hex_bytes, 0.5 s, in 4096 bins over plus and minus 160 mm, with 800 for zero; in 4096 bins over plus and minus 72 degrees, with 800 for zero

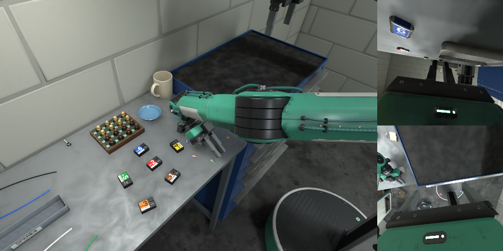R 298 303 745, 0 100 0, 70 0 72, 110. L 122 628 480, 62 53 -57, 68 0 73, 16. Camera 1545, 2 72 69, 100 -3 0

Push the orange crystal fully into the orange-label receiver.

8008008008008008000008108098097F57FD7F8D9C
